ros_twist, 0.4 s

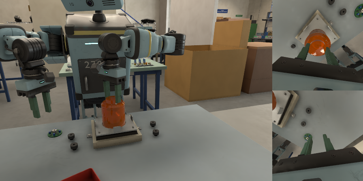R 493 -252 145, 0 1 -100, 79 -62 -1, 37. L 463 -5 156, 0 0 -100, -86 -52 0, 52. Base. Camera 1128 -97 404, -91 26 -31, 28 96 -1

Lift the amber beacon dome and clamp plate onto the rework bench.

right_twist: {linear: {x: 0.000, y: 0.000, z: 0.000}, angular: {x: 0.00, y: 0.00, z: 0.00}}
right_gripper: {position: 0.037}
left_twist: {linear: {x: 0.000, y: 0.001, z: 0.139}, angular: {x: 0.00, y: 0.00, z: 0.00}}
left_gripper: {position: 0.042}
cmd_vel: {linear: {x: 0.000, y: 0.000}, angular: {z: 0.000}}
